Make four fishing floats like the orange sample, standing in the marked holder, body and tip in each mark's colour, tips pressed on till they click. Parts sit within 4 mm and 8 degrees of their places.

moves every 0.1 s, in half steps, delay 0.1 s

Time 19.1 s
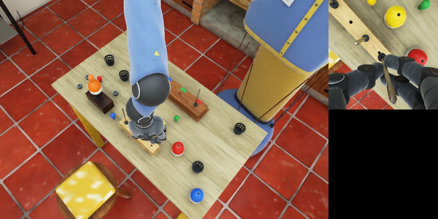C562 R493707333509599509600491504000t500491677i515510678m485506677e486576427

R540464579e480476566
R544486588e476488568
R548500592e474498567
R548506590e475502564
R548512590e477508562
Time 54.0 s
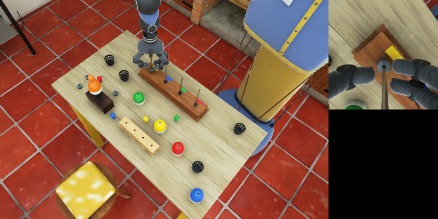C562 R491727428500600500600500504021t500477658i515521660m485521660e469595522

R500400500t500497500i500503500m500503500e518452526
R489396496e518454528
R472404492m500503500e517460522
R446422488e512470514
R425442483e506480501
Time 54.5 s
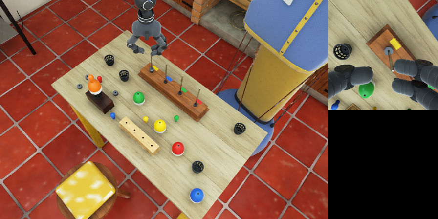C562 R486701427500600500600500504027t500475658i515524660m485524660e474582528

R410470479e500490488
R403494476e493504479
R404512478e490510471
R406522478e487514470
R408532478e485522468
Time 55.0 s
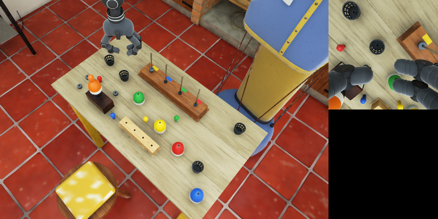C562 R460698422501600501600499504027t500474658i515524660m485524660e474580524

R410540479e484524462
R412544481e483528458
R414548481e483532456
R418552480e485530452
R418556482e484536450
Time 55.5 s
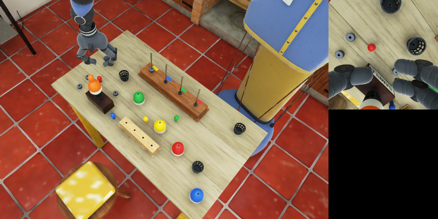C562 R434711416502600501600498504027t500474658i515524660m485524660e470585512

R420560482e484542446
R425562483e483560452
R429566483e483574454
R435570488
R452562489
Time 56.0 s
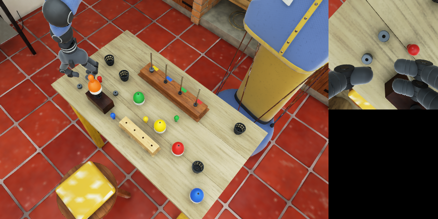C562 R413728412502600501600498504027t500474658i515524660m485524660e465598498

R469552493
R485540494
R494526499498500502500
R500512500
R502502500
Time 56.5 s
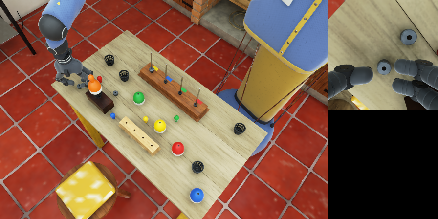C562 R405740410501600501600499504027t500474658i515524660m485524660e464607491

hold
hold
R502512500
R502526500
R504528499
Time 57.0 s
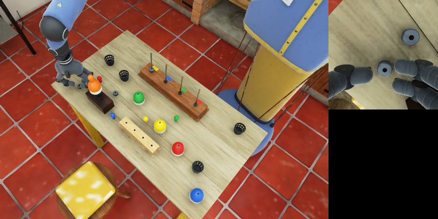C562 R405743410500600501600499504027t500474658i515524660m485524660e464608490

R504518499
hold
R504498499
Rt500505500i500496500m500496500
Rt500506500i500495500m500495500
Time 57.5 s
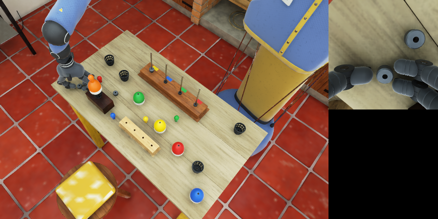C562 R405747410500600501600500504027t500475658i515524660m485524660e464611490

Ri500495500m500495500
Rt500503500i500495500m500495500
Rt500502500i500495500m500495500
Rt500503500i500495500m500495500
Rt500498500i500501500m500495500
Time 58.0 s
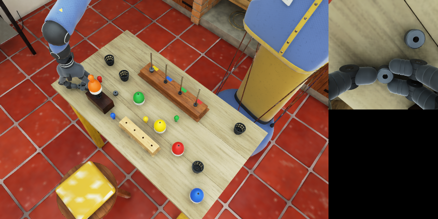C562 R406747410500600501600500504013t500481658i515517660m485516660e464611490

Rt500501499i500499499m500499499
Rt500503498i500497498m500499498
Rt500506497i500495498m500498498
R504494499t500503498i500497499m500499499
R506474499t500503499i500497499m500497499
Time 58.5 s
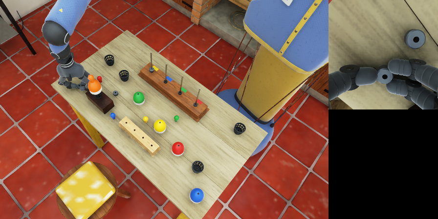C562 R406747410500600501600500504011t500481657i515516659m485515659e464611490

R510450500t500503499e502474502
R533430501
R559424503t500504499i500496499
R577428502m500496499
R587436503t500505498i500495498
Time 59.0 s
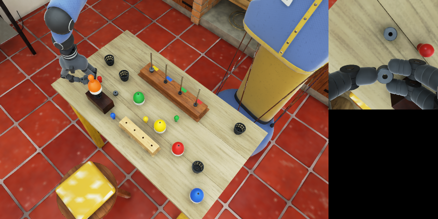C562 R414732410500600500600500504011t500481658i515515660m485515660e465603496

R591446502m500496498
R593452502t500506498i500494498m500495498e507476529
R597456501e506478525
R599458501e506484525
R601460501e507484517
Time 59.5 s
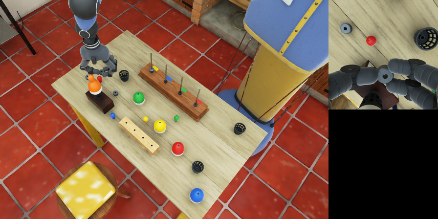C562 R439719411499600500600501504010t500482658i515515661m485515660e467594508

R602462503502500498500
R602464503
R602468503
R603468500e503488508
R604470502e504484499
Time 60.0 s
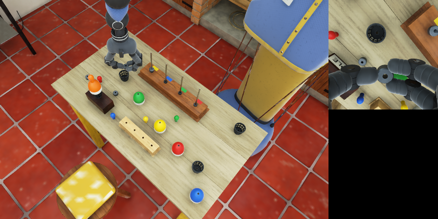C562 R467709412499600500600501504010t500482658i515515661m485515660e469590514

R603472500e503480495
R603474500e509458482
R603478500e509456480
R595480502e505476483
R581486502e500492488
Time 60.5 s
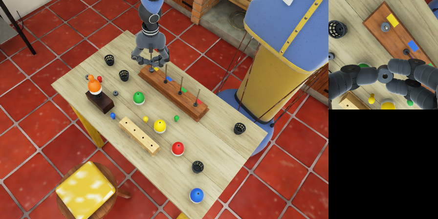C562 R494703412499600500600501504010t500482658i515515661m485515660e471580510

R563492503e500494488
R545498501e498502490
R528500498
R516500500
R506498499
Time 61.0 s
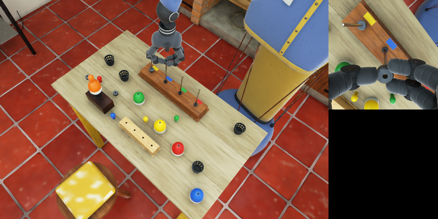C562 R507702412500600500600500504010t500482658i515515661m485515660e471578506

hold
hold
R504500499
R504504497
R504508497
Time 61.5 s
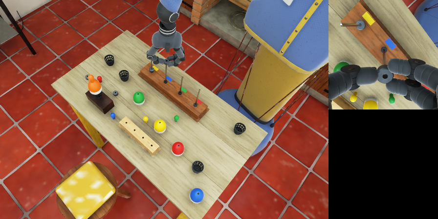C562 R507702412500600500600500504010t500482658i515515661m485515660e471578506

R504510499
R504510501
R502514500
R502524500
R504538499
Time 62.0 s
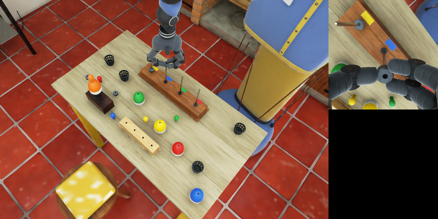C562 R507707412500600501600500504010t500482658i515515661m485515660e470581505

R504554499t500505498i500494496e490534489
R504566499e488540488
R504560499e489542492
R504552501e491540495
R502542502e493532497
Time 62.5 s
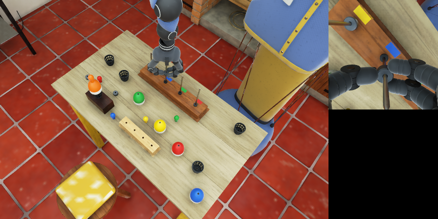C562 R507723412501600501600499504010t500482658i515515660m485515660e467589500

R502532500
R504522499
R504514499t500504498i500495497m500496498
Rt500501499i500498499m500499499
Rt500499500i500501500m500501500
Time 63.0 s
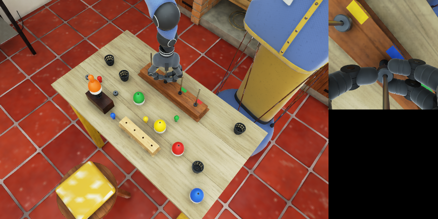C562 R507731412500600501600500504011t500482658i515515660m485515660e466595498

R502498500t500498500i500502500m500502500
Rt500497500i500504500m500503500
Rt500496500i500504500m500504500
Rt500498500i500504500m500504500
hold
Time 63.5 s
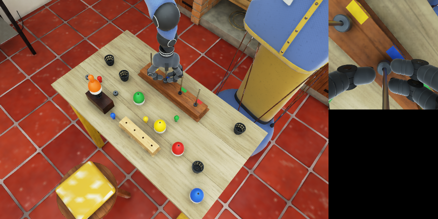C562 R507731412500600501600500504019t500477659i515520661m485519660e466596498

hold
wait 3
R504472499
R504444499
R502418502e512454528
R498402500500496500500t500497500i500503500m500503500e519438530
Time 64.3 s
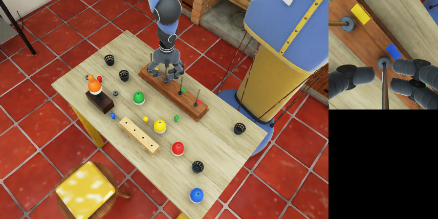C562 R507723413500600500600500504021t500477659i515521661m485521661e466592500

R490396502500490500500
R478402503502486500500t500498500
R456410505502484500500
R436426506502482500500e517468546
R418450506502482500500e513482543
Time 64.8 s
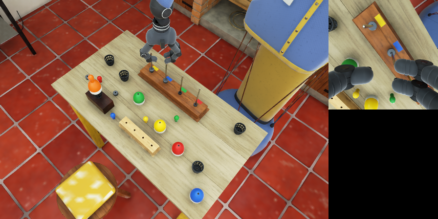C562 R499697414500600500599500516027t500475659i515524661m485524661e472578510

R408474508502482500500e507498533
R404500511500482502500e502514528
R402514509500482502500e497520521
R404528511500482502500e494524511
R406536510500482502500e493524505
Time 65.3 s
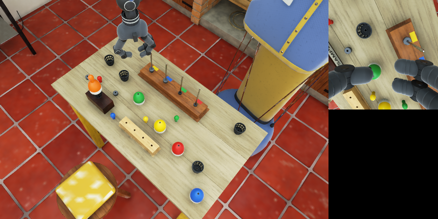C562 R473695416502600501594498533027t500475659i515524661m485524661e474577519

R410542510501484504500
R414546509501484504500
R414550509499482504500
R416554509498482502500
R418556508498482502500e489528479
